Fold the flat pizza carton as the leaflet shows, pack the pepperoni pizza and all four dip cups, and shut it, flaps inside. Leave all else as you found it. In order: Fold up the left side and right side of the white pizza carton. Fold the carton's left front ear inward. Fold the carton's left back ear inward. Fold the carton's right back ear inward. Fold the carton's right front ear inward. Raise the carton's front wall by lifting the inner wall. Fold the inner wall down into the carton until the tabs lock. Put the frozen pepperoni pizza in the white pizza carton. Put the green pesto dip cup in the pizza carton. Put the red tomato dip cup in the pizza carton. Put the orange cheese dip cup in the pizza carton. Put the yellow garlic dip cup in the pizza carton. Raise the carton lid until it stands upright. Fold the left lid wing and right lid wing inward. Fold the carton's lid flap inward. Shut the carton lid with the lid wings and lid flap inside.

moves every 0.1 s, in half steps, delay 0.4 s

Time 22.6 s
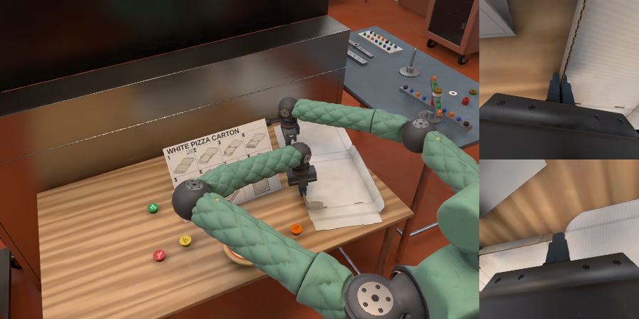C541 R536789590500600500489500599000e642721519 L547799532507600501599493511002e456709445

R545496501
R547496495
R547496483
R542496468
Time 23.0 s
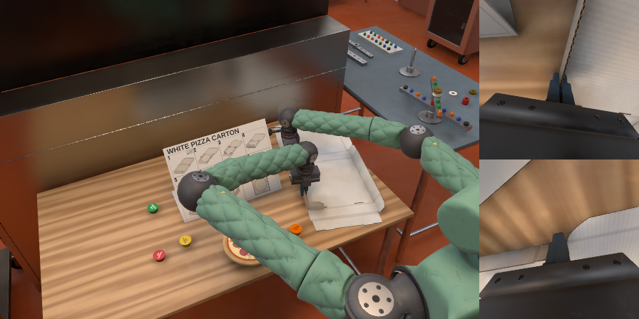C541 R538800590500600500489500599000e642727519 L547799532500600500599500512002e459705449

R533496452e543500507
R523496443e533496505
R506492439
R492490442
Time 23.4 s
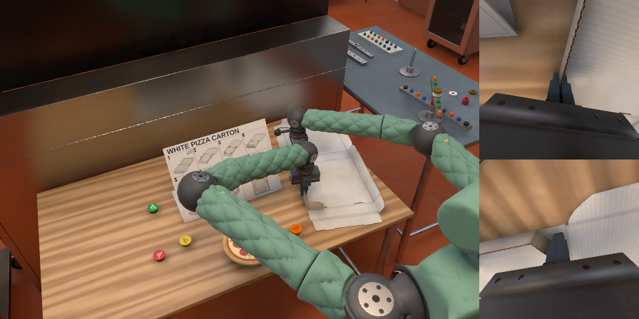C541 R548800587500600500489500599000e657726523 L547799532500600500599500511002e459706449

R477484454
R471476467
R480480480
hold
